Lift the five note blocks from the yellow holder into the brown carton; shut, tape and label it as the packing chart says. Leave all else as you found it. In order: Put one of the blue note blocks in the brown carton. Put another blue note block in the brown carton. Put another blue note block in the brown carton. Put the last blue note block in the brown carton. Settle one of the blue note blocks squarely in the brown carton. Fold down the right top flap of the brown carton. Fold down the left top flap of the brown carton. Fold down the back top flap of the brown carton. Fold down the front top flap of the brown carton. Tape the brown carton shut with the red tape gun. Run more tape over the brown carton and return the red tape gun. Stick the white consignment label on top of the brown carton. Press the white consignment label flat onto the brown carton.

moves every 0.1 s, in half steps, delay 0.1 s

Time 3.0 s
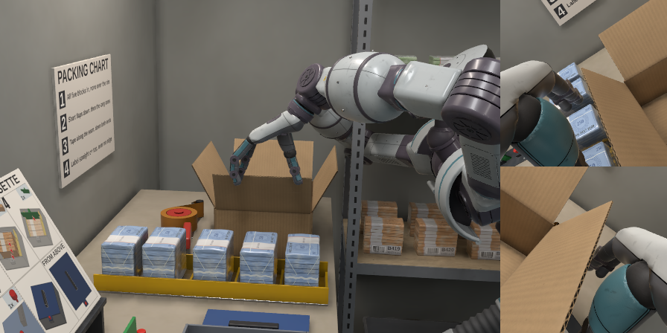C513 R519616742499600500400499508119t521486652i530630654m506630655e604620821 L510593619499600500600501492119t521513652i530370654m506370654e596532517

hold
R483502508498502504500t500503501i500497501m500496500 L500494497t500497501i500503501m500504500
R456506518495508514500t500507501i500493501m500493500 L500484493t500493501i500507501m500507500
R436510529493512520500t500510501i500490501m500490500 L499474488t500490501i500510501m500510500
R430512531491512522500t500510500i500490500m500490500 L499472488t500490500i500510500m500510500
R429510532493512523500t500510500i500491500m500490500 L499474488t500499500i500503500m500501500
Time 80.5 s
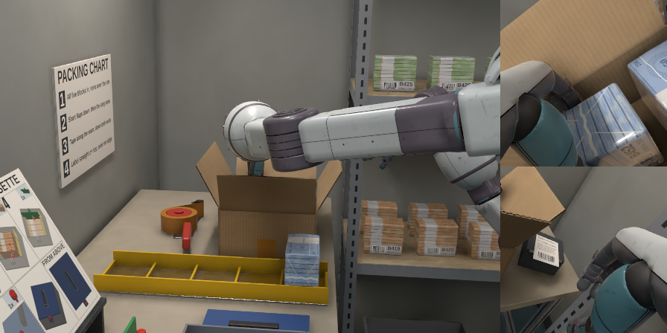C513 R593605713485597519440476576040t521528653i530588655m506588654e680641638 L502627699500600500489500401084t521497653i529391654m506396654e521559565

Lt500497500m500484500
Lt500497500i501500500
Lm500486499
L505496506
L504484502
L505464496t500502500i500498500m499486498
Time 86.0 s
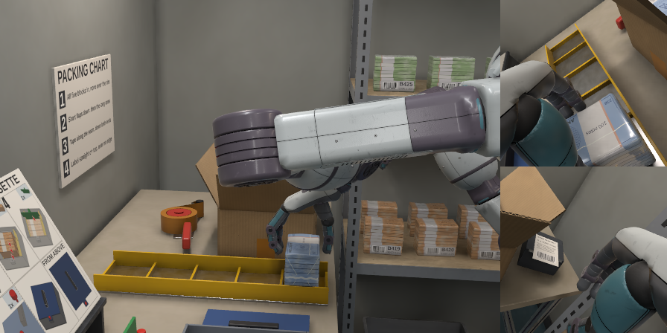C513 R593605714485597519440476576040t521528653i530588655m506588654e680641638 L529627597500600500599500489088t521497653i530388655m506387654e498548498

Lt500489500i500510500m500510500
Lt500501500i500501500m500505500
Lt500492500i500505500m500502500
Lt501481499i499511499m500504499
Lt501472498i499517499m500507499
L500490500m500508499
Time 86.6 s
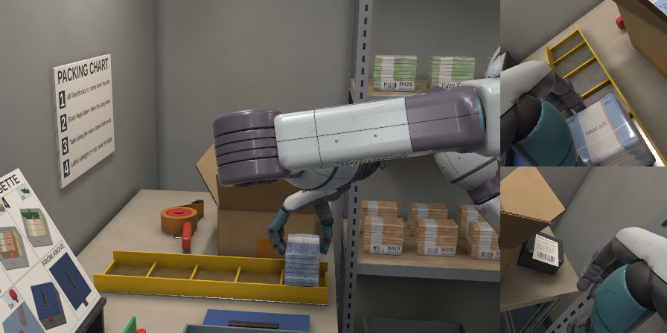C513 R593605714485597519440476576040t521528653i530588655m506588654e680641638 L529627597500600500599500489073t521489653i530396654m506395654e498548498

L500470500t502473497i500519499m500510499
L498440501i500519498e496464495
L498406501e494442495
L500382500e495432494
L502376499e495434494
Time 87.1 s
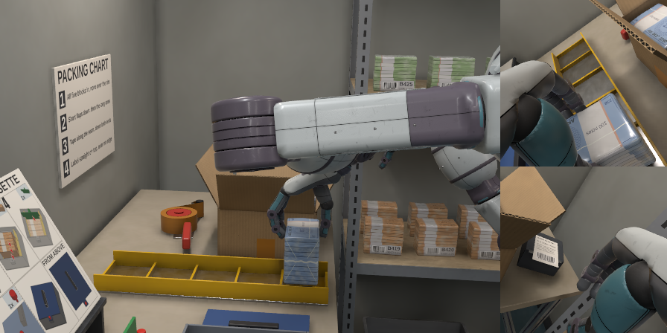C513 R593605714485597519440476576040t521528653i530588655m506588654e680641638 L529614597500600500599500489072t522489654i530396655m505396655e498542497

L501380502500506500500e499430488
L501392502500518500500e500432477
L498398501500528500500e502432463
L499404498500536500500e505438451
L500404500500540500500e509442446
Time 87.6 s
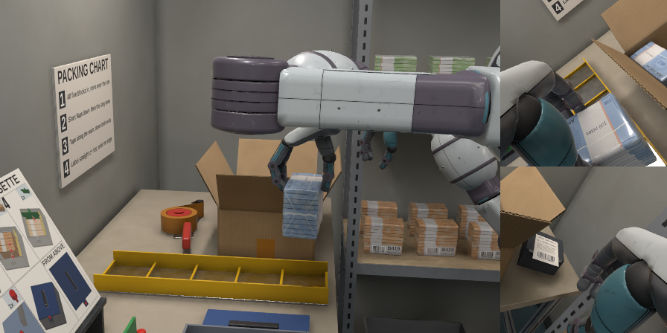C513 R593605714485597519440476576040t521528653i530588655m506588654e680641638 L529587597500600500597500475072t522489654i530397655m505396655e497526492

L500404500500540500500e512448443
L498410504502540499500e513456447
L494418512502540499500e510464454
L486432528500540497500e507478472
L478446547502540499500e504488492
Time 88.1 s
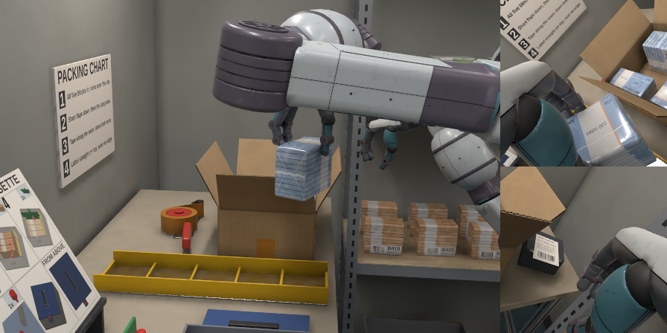C513 R593605714485597519440476576040t521528653i530588655m506588654e680641638 L529566599500600500582500442072t522489654i530397655m505396655e500514480

L468466567502538499500e498500514
L463484584502538499500e494510535
L459492594502540499500t500473496e492516546
L457494598502540499500e493518556
L457496598503540500500e493518560
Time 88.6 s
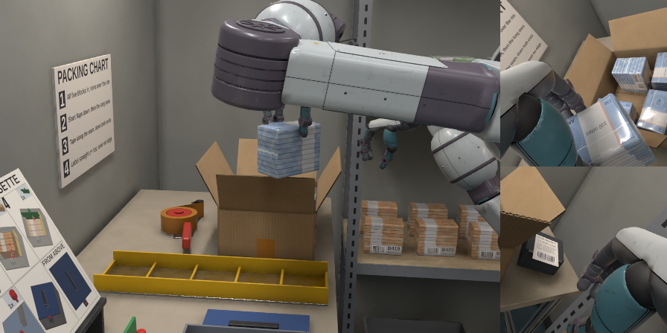C513 R593605714485597519440476576040t521528653i530588655m506588654e680641638 L520560618500600499557499418072t521489653i530397655m505396655e499514485

L457498598503540500500e494520565
L459496597503540500500e496520571
L457496598503538500500e498522577
L458498600503538500500e502524582
L458496600503540500500e505524589
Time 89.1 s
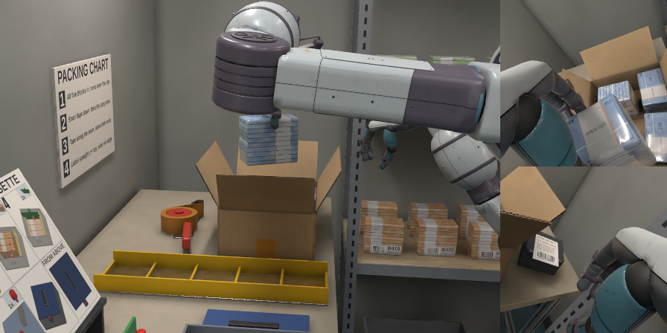C513 R593605714485597519440476576040t521528653i530588655m506588654e680641638 L509560643500600499524499403072t521489653i530397655m505396655e498519503

L462500595502540499500e511526593
L465510590502540499500e513532593
L471524580503534500500e517536588
L478542570503522500500e517538575
L488560557501512502500e517540558
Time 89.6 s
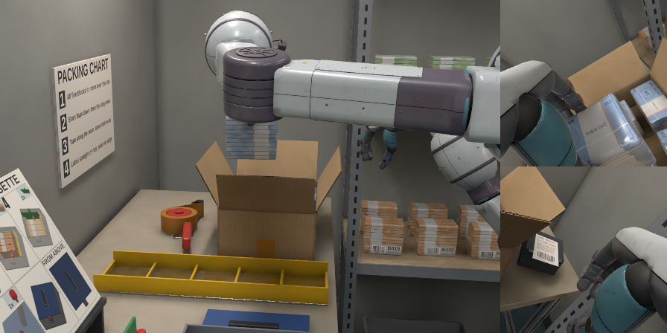C513 R593605714485597519440476576040t521528653i530588655m506588654e680641638 L500564666501600499491499400072t521489653i530397655m505396655e500526527

L496578544e513544543
L502594536t502472497m501510498e512550531
L506602531e512552526
L505580524e512540519
L506540511e506520508
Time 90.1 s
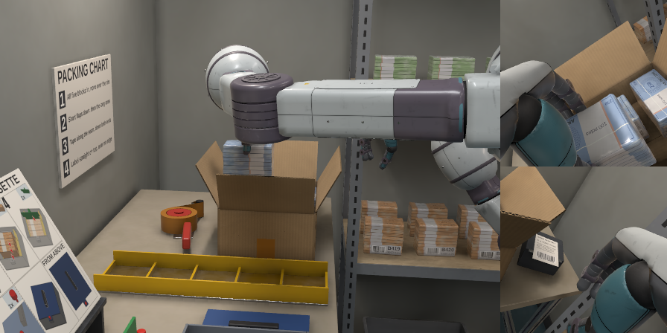C513 R593605714485597519440476576040t521528653i530588655m506588654e680641638 L499587677501600499488499401072t521489653i530397655m506396655e504539539

Le500502500
hold
hold
hold
L501516502
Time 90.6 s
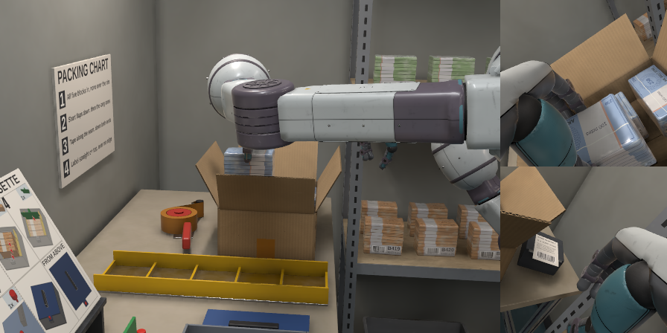C513 R593605714485597519440476576040t521528653i530588655m506588654e680641638 L499590677500600500488500401072t521489653i530397655m506396655e505542540

L504538502
L506556501e504530502
L503558500e506530501
L501568502e508534504
L504578505e510540507
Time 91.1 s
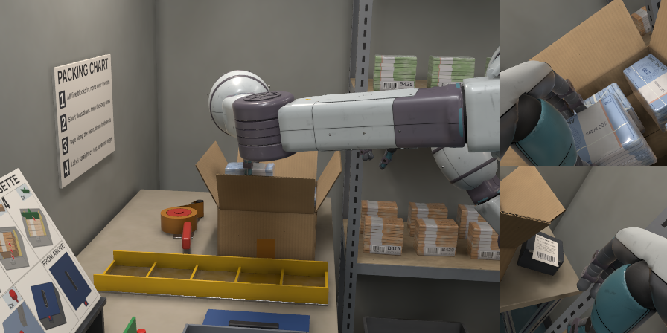C513 R593605714485597519440476576040t521528653i530588655m506588654e680641638 L499603678500600499488500401072t521489653i530397655m506396655e506547540

L504574515t502472497e513540517
L503556523e517530525
L503530528e516516528
L504522525e515508529
L503522530i499514499m500505500e516506533
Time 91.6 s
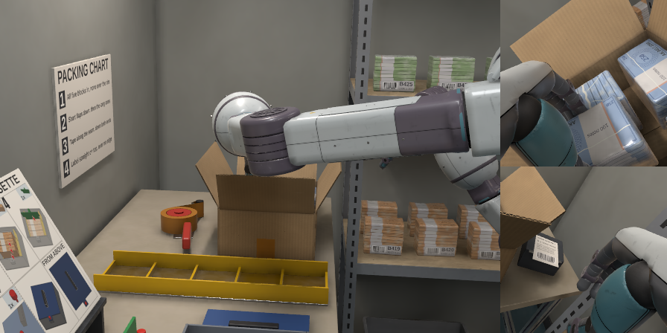C513 R594604713485597519440475576040t521528653i530588655m506588654e680641638 L500616682501600501488501401072t522492653i530400654m506399654e509555544

L504522535t501469497i499514499m500506499e517504535
L505522536e516502538
L503522528e513502530
L500524490e495502494
L493526455e480502457
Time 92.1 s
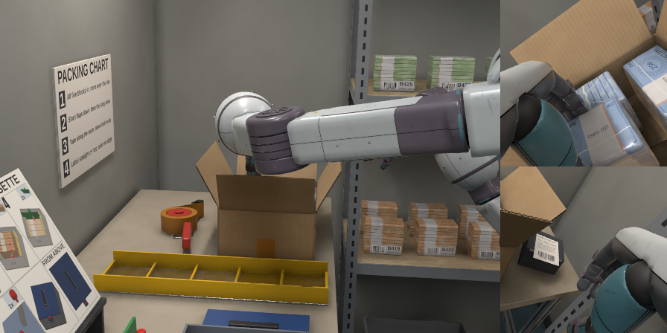C513 R594605713485597519440476576040t521528653i530588655m506588654e680641638 L501616688501600502488503401072t522494653i530401654m506401654e512556550

L493538455e485508461
L495550471e499514488
L499562488e509516511
L498576494t501479498i500514499m500507499e511516517
L498578497482502503500t500493500i500505500m500502500e511512521
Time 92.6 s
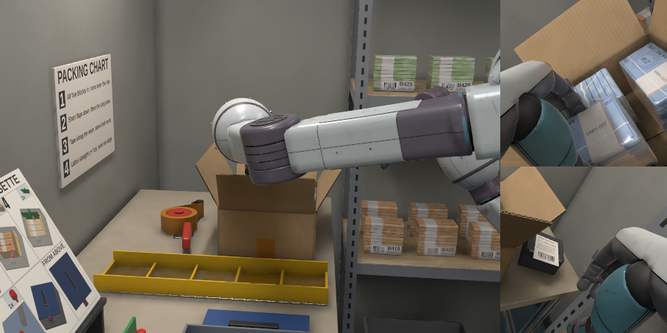C513 R594604713485597520440475576040t521528653i530588655m506588654e680641638 L500617682502600508488508401072t522489653i530396654m506396654e509559542

Lt500501500i500500501m500500501
Li500500501m500500501
Lt500503500
Lt500503500i501505501m501504502
Lt500504500i501506502m501506503
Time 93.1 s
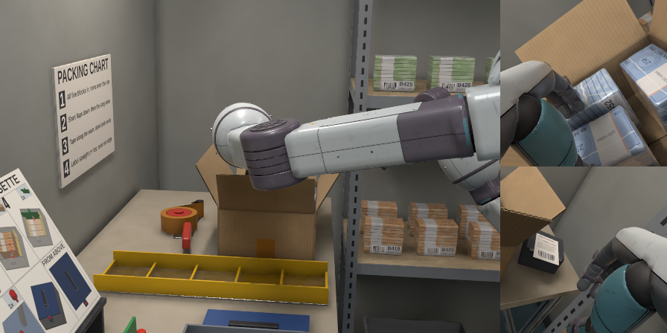C513 R594605713485597519440476576040t521528653i530588655m506588654e681641637 L501618683501599512488512401083t522490653i529386653m505387652e509561540

Lt500504500i501506502m501505503
Lm500507503
Lt500502500i500509501
Li500510502m500510504
L498562494i500511502m500511504
L497536492i500512501m500512504
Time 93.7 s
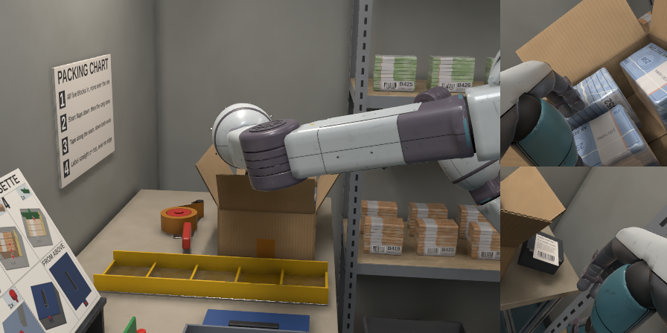C513 R594604713485597519440475576040t521528653i530588655m506588654e681641638 L500618682501599513488513402089t522494654i529385654m506385652e509561540

L497506492t500505500i501507501m500507504
L498482497t500508500i501501501m500500504
L500464503480496500500t500510500i501491501m500491503e502446532
L504460509487478500500t500510499i500485499m500487500
L509470511493458500500t500510499i499488500m500485498
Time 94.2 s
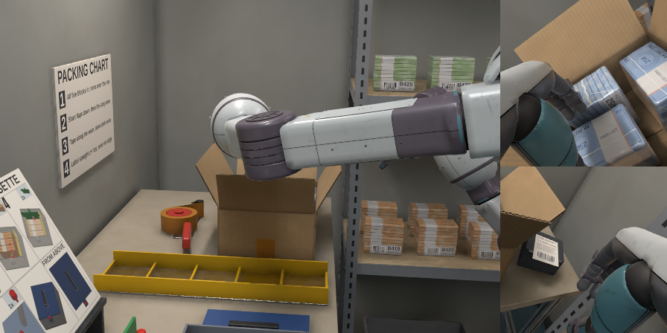C513 R593605714485597519440476576040t521528653i530588655m506588654e680641639 L500615682500600504488504401092t522501654i530390656m506388657e508555542

L513490513496448501500t500508498i499492499m500489497
L511498517497446500500t500505499i500494499
L510502520499444498500i500495499e508472524
L511506521500444500500e512478531
L510504523500446503500e518484539
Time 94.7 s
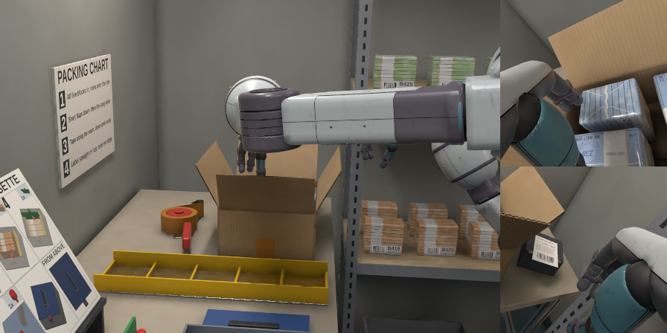C513 R593604714485597519440475576040t521528653i530588655m506588654e680641638 L502608685500600500526500404119t521514652i530372654m506371655e508545546

L513506523498446501500e524498547
L512508526498446501500e530524552
L513512530500446500500e537534558
L510518533498446501500
L508512537500446503500
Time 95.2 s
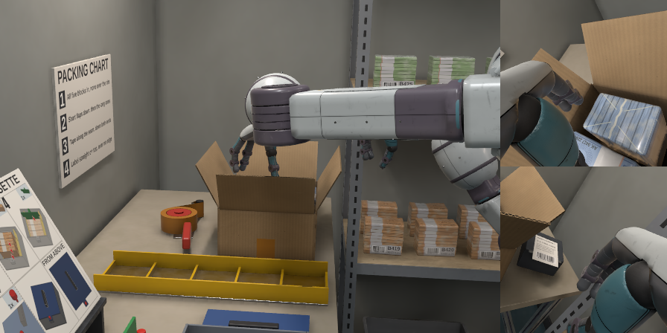C513 R593604714485597519440476576040t521528653i530588655m506588654e680641638 L505608692501600500572499431119t522514652i530372654m506370655e514546558

L511518537498446501500
L512520539498444501500
L510518540498444501500
L511518537500450503500e577502584
L507514522500468503500
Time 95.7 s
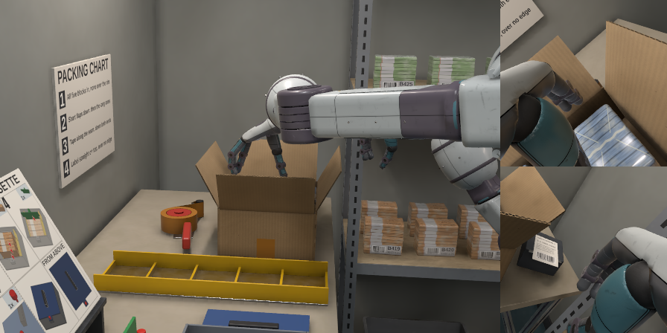C513 R593604714485597519440475576040t521528653i530588655m506588654e680641638 L506610701501600501595499468119t522514652i530372654m506370655e529548578

hold
L499506498498498501500
hold
hold
hold
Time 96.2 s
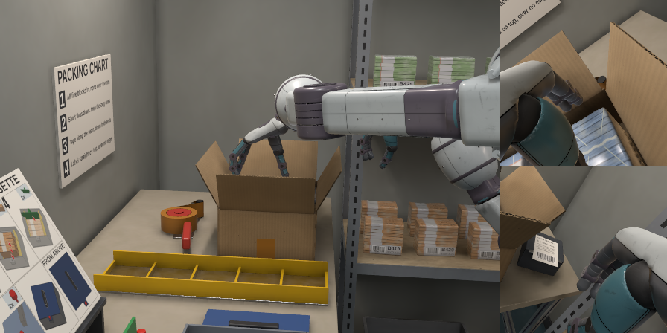C513 R593604714485597519440475576040t521528653i530588655m506588654e680641638 L507612705500600500599500487119t522514652i530372654m506370655e536548586

hold
L502504499
L502506499
hold
hold
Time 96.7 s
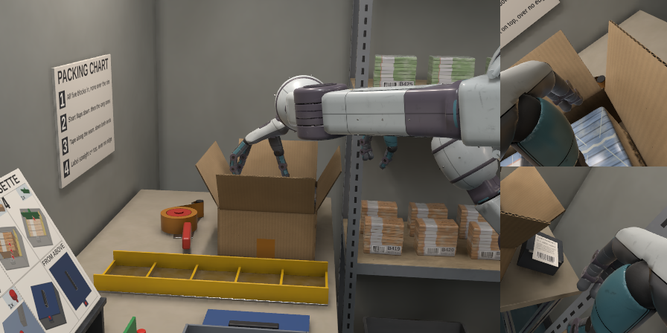C513 R593605714485597519440476576040t521528653i530588655m506588654e680641638 L507613705500600500599500487119t522514652i530372654m506370655e536548585

hold
L502518503
L502534506
L504542505
L501534504
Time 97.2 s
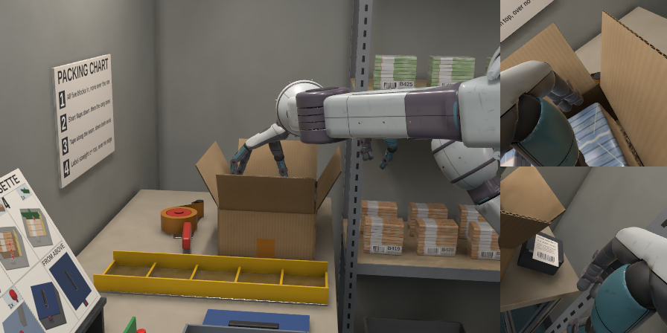C513 R593605714485597519440476576040t521528653i530588655m506588654e680641638 L508617706500600500599500487119t522514652i530372654m506370655e538550586

L501530502
L502528499
L499520498
Lm500498500
hold
